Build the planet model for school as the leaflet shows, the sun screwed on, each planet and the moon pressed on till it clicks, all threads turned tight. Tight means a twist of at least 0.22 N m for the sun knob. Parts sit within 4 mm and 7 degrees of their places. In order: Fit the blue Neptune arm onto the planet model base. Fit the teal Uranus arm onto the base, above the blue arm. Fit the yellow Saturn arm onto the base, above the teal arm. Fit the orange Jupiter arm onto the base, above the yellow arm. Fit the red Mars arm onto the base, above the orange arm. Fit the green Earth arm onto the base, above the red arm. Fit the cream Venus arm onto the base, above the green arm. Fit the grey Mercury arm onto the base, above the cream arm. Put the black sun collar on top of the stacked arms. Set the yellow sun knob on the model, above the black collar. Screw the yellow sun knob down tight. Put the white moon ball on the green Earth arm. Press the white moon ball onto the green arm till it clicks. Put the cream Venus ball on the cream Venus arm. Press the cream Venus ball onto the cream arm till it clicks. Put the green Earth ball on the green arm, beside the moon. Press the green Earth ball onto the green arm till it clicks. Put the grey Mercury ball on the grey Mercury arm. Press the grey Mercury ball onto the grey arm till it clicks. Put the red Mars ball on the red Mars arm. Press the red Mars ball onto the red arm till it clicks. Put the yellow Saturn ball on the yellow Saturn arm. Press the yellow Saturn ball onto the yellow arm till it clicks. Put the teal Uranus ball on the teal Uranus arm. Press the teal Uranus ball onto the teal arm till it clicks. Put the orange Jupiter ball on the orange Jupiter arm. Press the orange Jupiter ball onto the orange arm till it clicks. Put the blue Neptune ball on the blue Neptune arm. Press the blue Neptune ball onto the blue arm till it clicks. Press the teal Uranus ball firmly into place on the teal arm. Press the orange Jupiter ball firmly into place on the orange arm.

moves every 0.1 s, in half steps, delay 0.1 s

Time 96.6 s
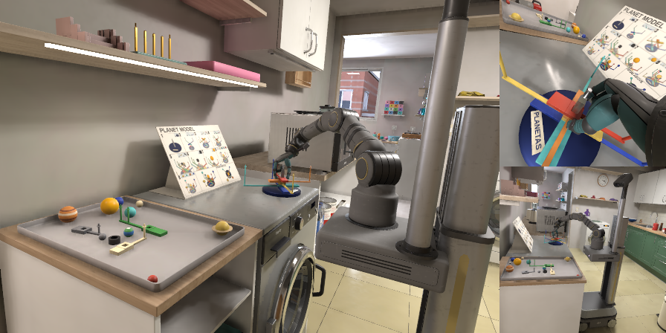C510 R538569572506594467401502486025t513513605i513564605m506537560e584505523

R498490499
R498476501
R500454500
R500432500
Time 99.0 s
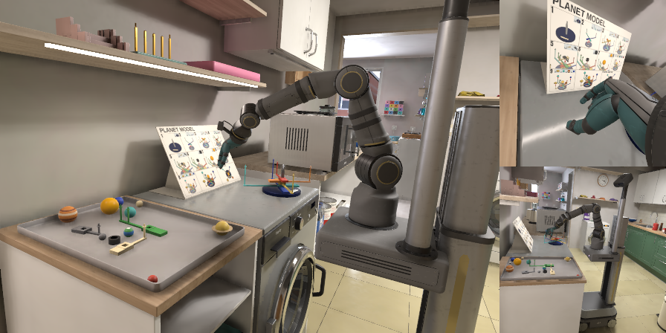C510 R476548507467594493484502599026t513513605i512566605m506537562e569477464

hold
hold
hold
hold
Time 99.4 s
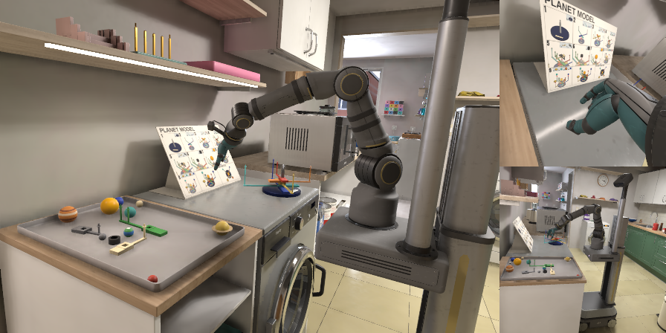C510 R474547502466594497494501600026t513513605i512566605m506537562e567478461

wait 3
R501500504
hold
hold
R501498504 B500503500
B500514500
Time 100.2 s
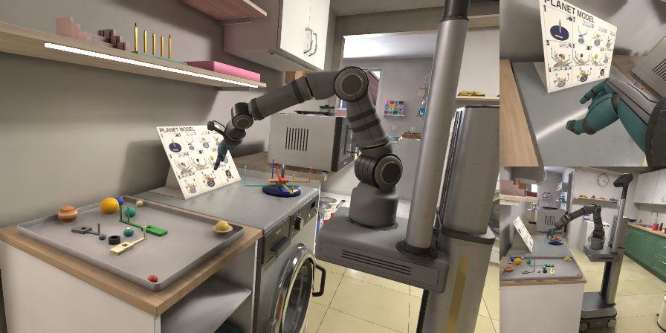C510 R474547502466594497494501600026t513513605i512566605m506537562e567478461

B500529500
B500544500
B500554500
B500558500
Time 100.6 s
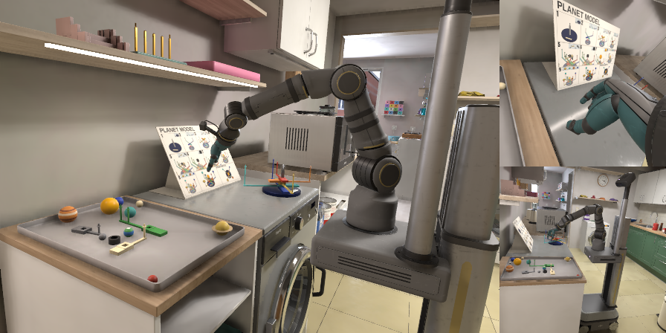C510 R467547488466594497494501600026t513513605i512566605m506537562e559478447

B500555500
B500546499
B500532499
B500515500
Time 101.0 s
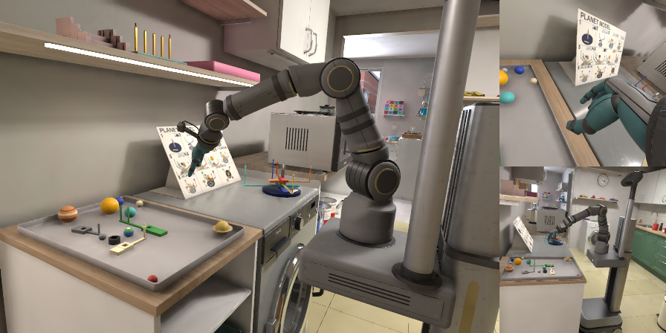C510 R457547471466594497495501600026t513513605i512566605m506537562e550478431

hold
hold
hold
hold
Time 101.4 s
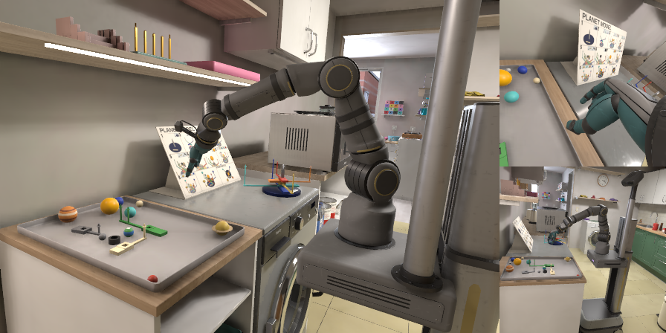C510 R457547471466594497495501600026t513513605i512566605m506537562e550478430

hold
hold
R492508492500506500500
R482518480500514500500
R462536456500528500500
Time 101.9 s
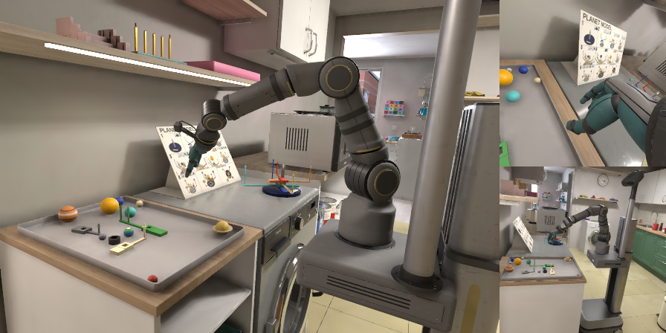C510 R457548470466594498496501600026t513513605i512566605m506537562e548479429

R442554437500542500500
R422574415502556499500
R412588403502564499500
R417592404502562499500
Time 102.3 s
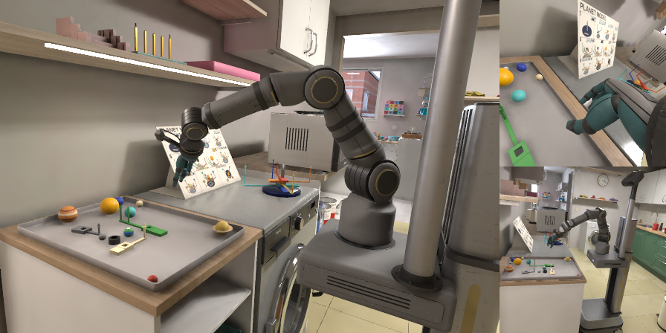C510 R447556461467594506519501598026t513513605i512566605m506537562e532492422

R431588417500552500500
R452570442501536502500
R472550466501522502500
R487528483
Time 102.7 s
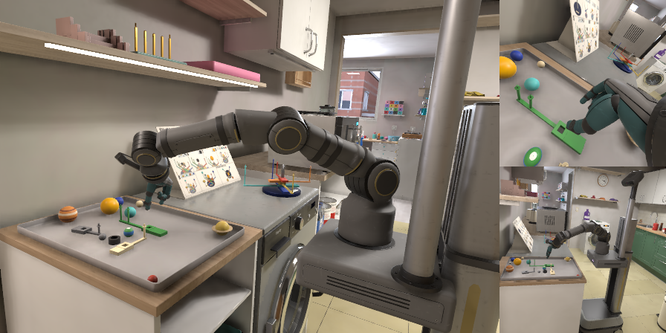C510 R437569448470594516546500589026t513513605i512566605m506537562e518516420

hold
R498504499
hold
hold
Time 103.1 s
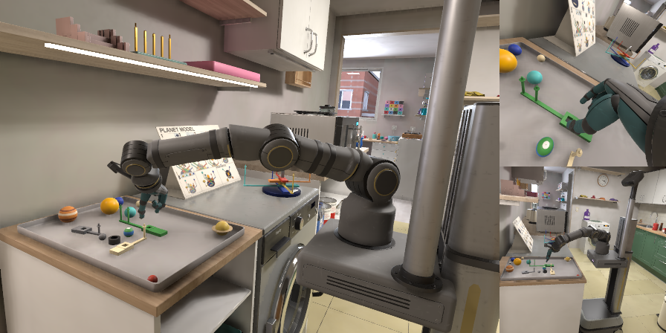C510 R436572447470594517548500588026t513513605i512566605m506537562e517520420

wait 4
R502498499
hold
hold
hold
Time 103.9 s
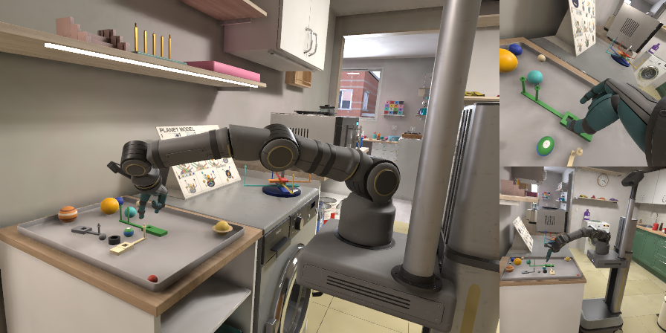C510 R436572447470594517548500588026t513513605i512566605m506537562e517519420

R501506502
R501514502
R502528499498500501500
R502538499t500501500
R502544499t500505500i501495500m500500499
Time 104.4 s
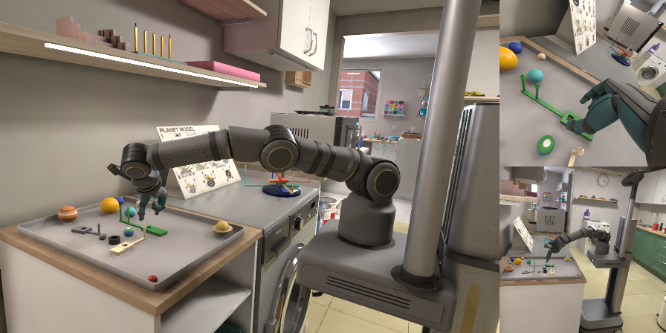C510 R436575446470594517548500588026t513513605i512566605m506537562e517520420

R502544499t500503500i500498500m499500500
R502534499t500505500i500495500
R500524500t500505500i500495500m500500501
R501512502
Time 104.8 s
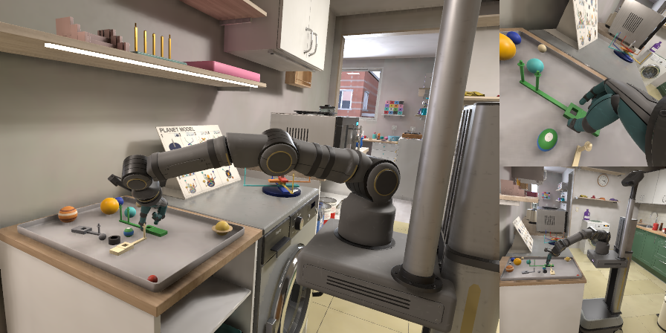C510 R436581446470594516548500588020t513517605i513562605m505537562e516523419

Rt500504500i500495500
Rt500505500i500501500
Rt500503499i500497499
Rt500509498i501491498m500500498
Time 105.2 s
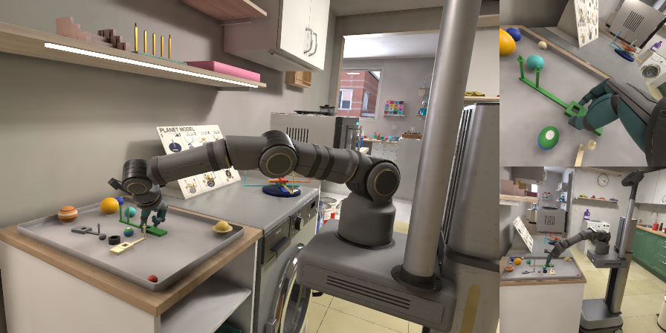C510 R436582446470594516548500588014t513522604i513559605m505537562e516523419

Rt501514496i502483496m500500497
Rt501516495i502482495
Rt501517495i502482495m500500497
R501494502499500498500t501518495m500500497
R501484502
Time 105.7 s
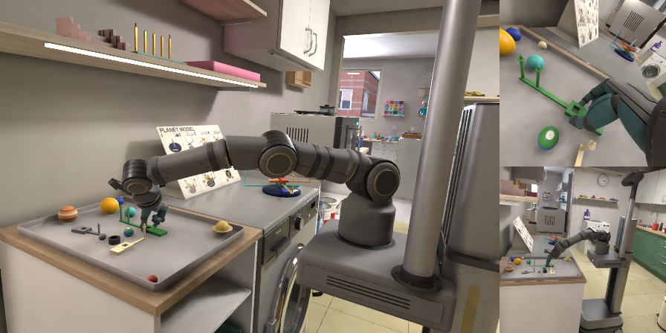C510 R436582446470594516548500588012t513522604i512557605m505537558e516523419

R503466503m500500497
R505446505
R512430515
R528422534500496500500m500500498
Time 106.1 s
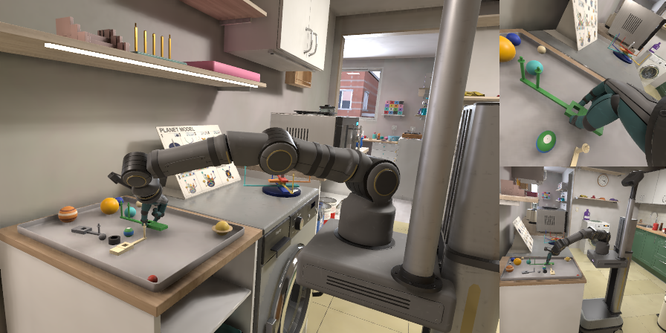C510 R436576447470594516548500588012t513522604i512557605m506537556e517520420

R549428560500492500500
R572442586500488500500
R592456606500484500500m500501498
R604466621500482500500
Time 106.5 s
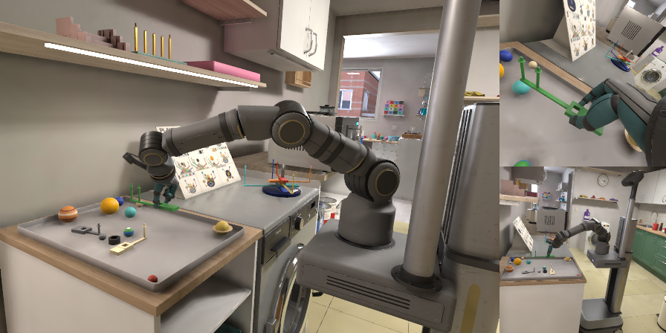C510 R445565458469594515543500590012t513522604i512557605m506537554e526501420

R612474628499480498500
R615478631499480498500
R611478632499482498500
R607478633499482498500
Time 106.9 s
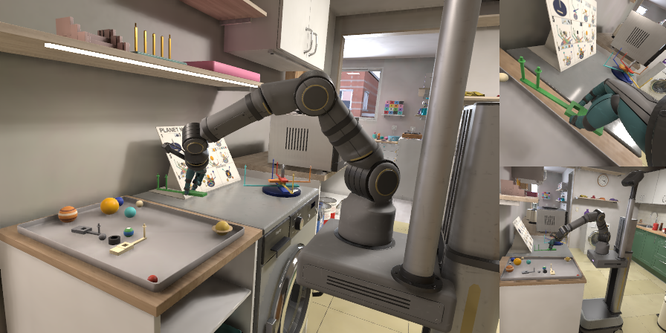C510 R462561478468594511533500595013t513522604i512557605m506538553e539485426

R594478639499482498500
R578478647500480500500
R570478655500480500500
R572476663500480500500
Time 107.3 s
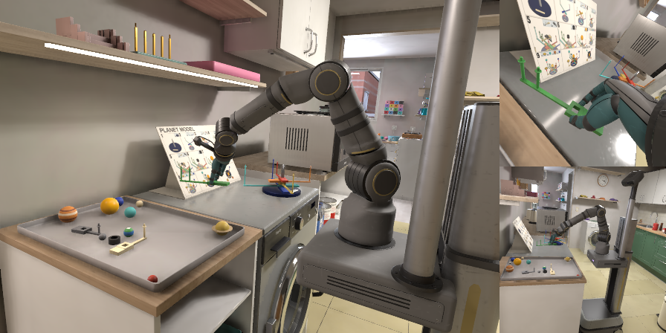C510 R476558501467594507522501598013t513522604i512557605m506538553e547479434

R584474662500482500500
R600474660500482500500
R614474652502480499500
R627474644502480501500
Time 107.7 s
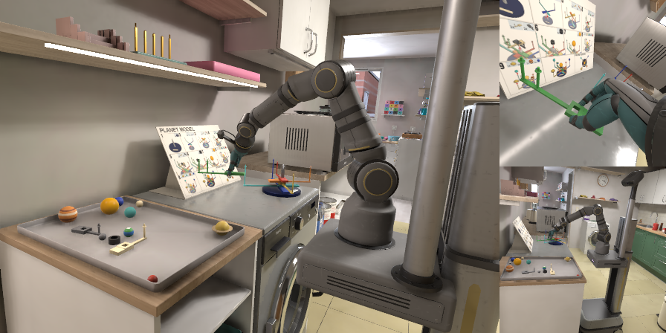C510 R490554525467594503512501599013t513522604i512557605m506538553e553478445

R636474632502480501500
R643472618502480501500
R645474604502480499500
R644472592502480499500
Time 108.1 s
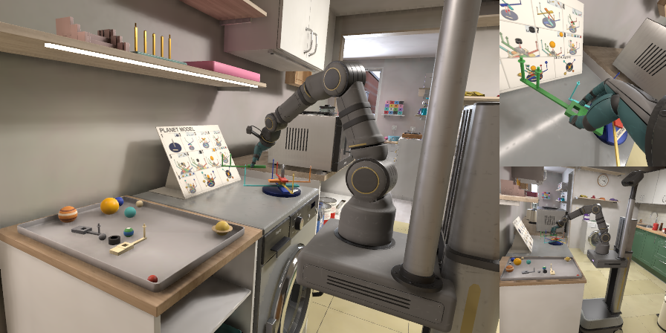C510 R511550545466594500501501600013t513522604i512557605m506538553e563477455

R636476592500480500500
R624478602500480500500
R609484606500482500500
R590494598502484499500
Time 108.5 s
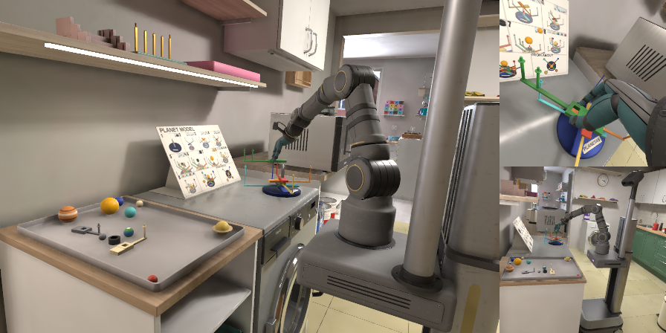C510 R531547560467594496491501600013t513522604i512557605m506538553e571479464

R567502575502488501500
R542510549
R524510527500496500500
R509508512500498500500
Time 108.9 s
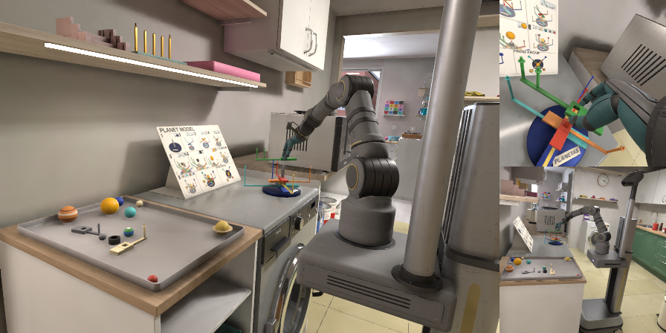C510 R540548570466594495485500599013t513522604i512557605m506538553e574483472

hold
hold
hold
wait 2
Rt500517494i503482494
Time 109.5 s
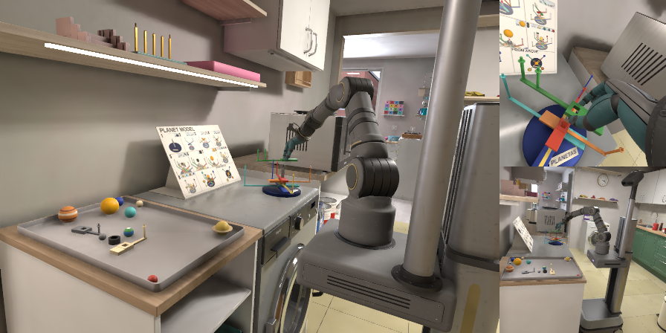C510 R541548571466594495485500599013t513522604i512557605m506538553e575484473

hold
hold
hold
hold
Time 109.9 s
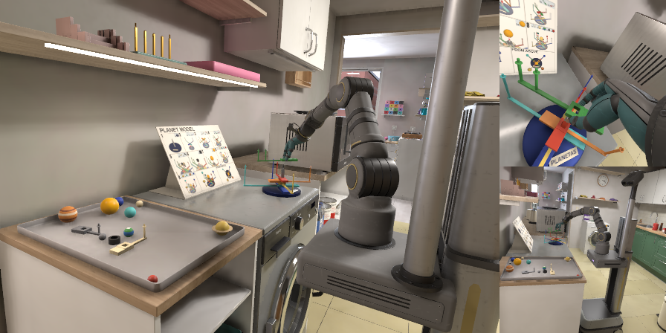C510 R541548571466594495485500599013t512522604i512557605m506538553e575484473

R498500499
hold
hold
hold
hold
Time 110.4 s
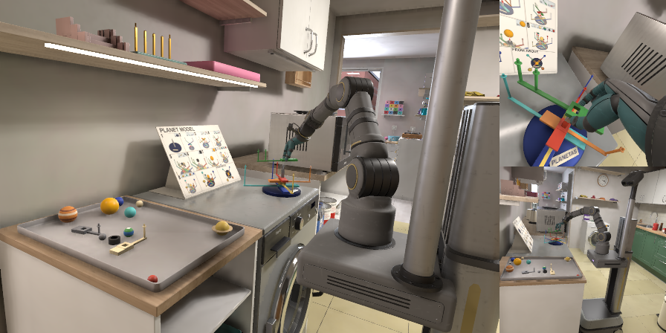C510 R541548570466594495485500599013t511522604i512557605m506538553e575484473

R498502501501500502500
R498504501499502504500
R496512501500504506500t503517495
R496520501500504506500
R498530501
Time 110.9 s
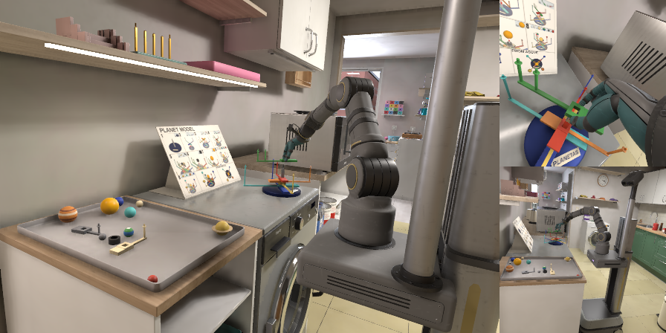C510 R540550570464593495486500599013t512522604i512557605m506538553e575484473

R498540501501502502500
R500548500501502502500
R500556500
R500562500
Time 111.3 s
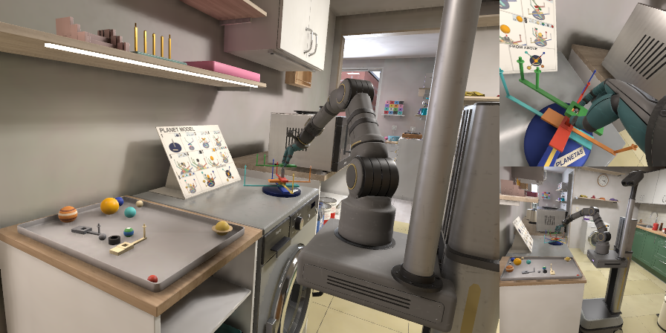C510 R540557571463593495487500599013t513522604i512557605m506538553e576486475

R500562500t501513497i502487497
R498552499t500504499i501495499
R498536499t500499500i500501500
R498520499t500499500i500501500
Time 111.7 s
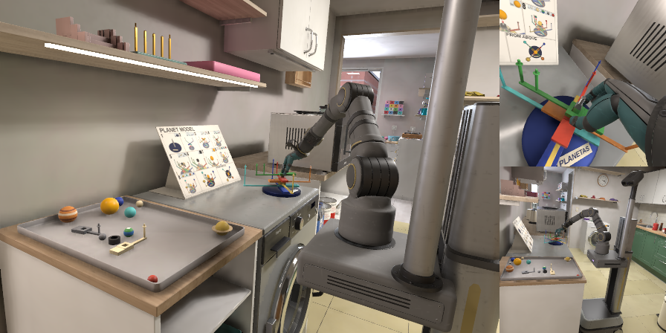C510 R540566571462593496487500599015t512521604i512558605m506538553e577488478

Rt501498500i500501500
Rt501498500i500502500
Rt501494500i500505500m500500501
Rt500494500i500506500m500499505
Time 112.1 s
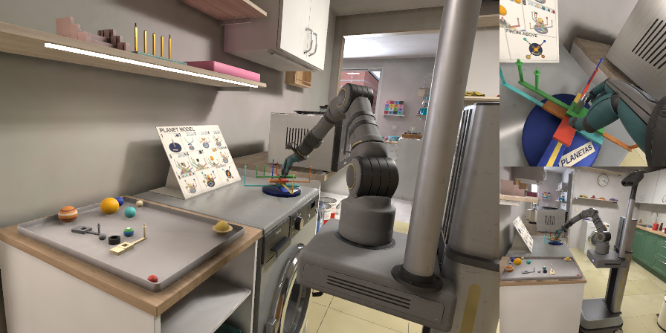C510 R540567570462593496487500599019t513518604i512561605m506538553e577488479

hold
Rm500500505
Rm500500505
hold
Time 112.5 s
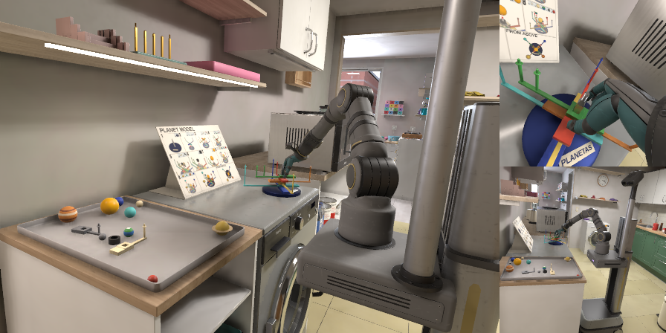C510 R540567570462593496487500599025t512514604i512565605m506537559e577488479

Rm500499503
R500494500
R500484500
R500462500
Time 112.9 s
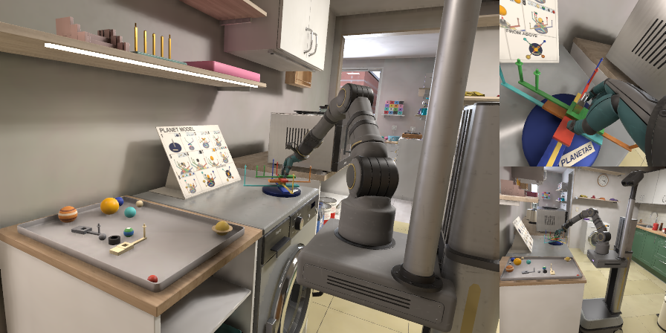C510 R540566570462593496487500599025t512513604i512566605m506536562e577488478

R498438501t500501500i500499500
R492420494500498500500
R485414481499496498500i500498500
R468424459499492498500t500503500i501496500
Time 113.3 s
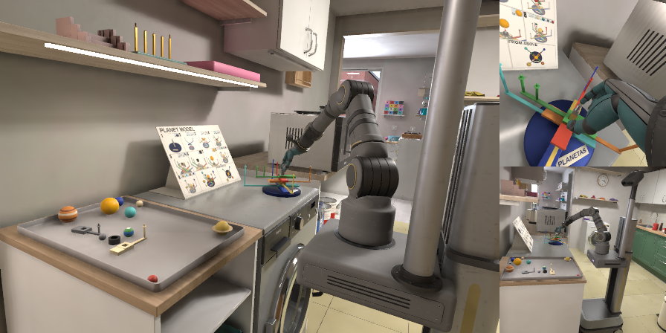C510 R539555570462593495487499599024t513514604i512565605m506536562e576485474

R452440434499486498500t500501500i500499500
R430462407499482498500
R414480386499478498500i500501500
R398492388501474496500
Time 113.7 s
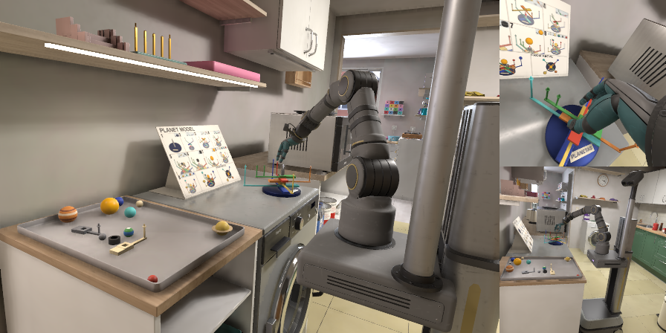C510 R530548557464593493479499598022t513515604i512563605m506536562e574479464

R386498404501472496500
R373500418501472496500
R366500422499474496500
R362500414499474496500
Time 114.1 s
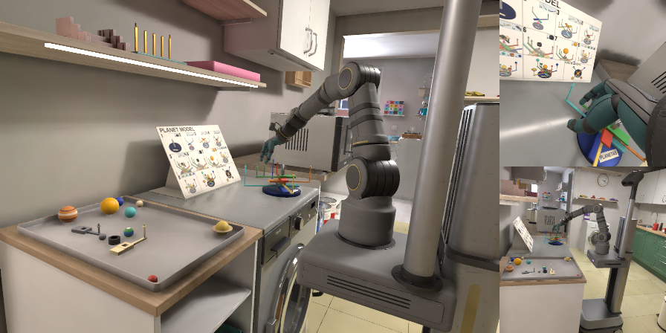C510 R511548542468594488464499593022t513515604i513563606m506536562e570476459

R359500405501474498500
R358500393501472498500
R359500380501472498500
R362498367501472498500
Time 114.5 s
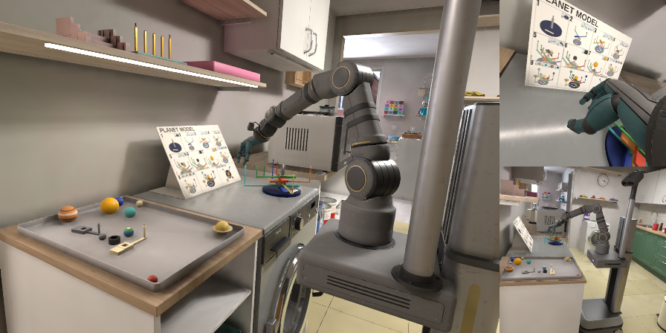C510 R489548526472595484451500587022t513515604i513563606m506536562e565476456

R367498357501474498500
R377498346501474498500
R385498338501474498500
R397500331501474498500
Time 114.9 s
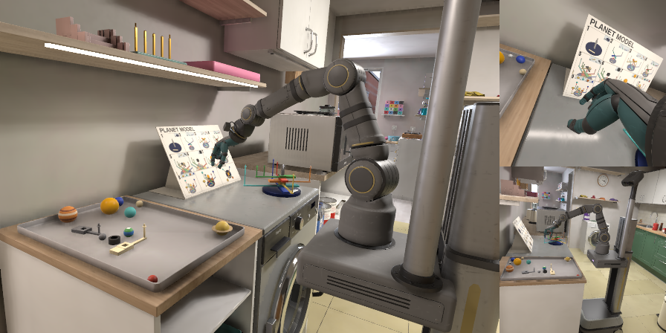C510 R469547502476595481439500579022t513515604i513563606m506536562e559476451

R409500327501472498500
R423500326501472498500
R436498327501472498500
R449498331501474498500
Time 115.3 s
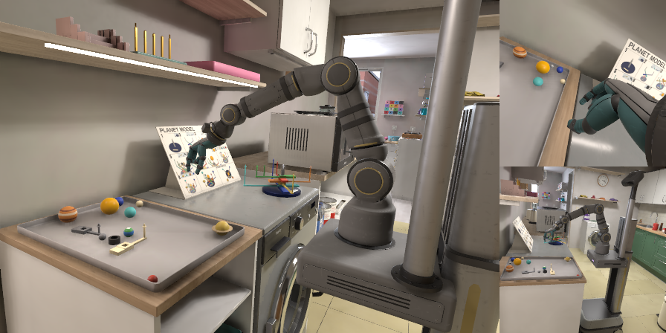C510 R456548475480596479428500569022t513515604i513563606m506536562e555476444

R459498335503474497500
R461500343503474497500
R454504351501474498500
R442518364502474499500
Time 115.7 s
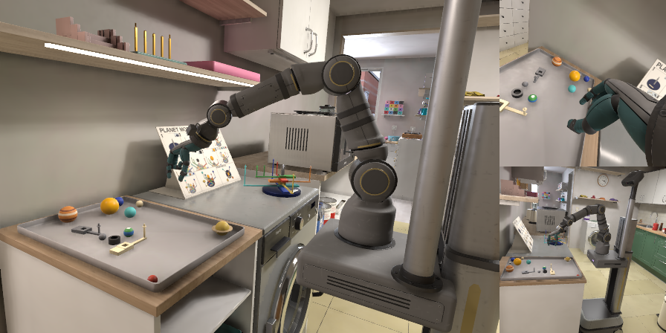C510 R449548449485596478419500558022t513515604i513563606m506536562e553477439

R430534374502476499500
R425560387502478499500e419546484
R427584397502480499500
R438598413502482499500
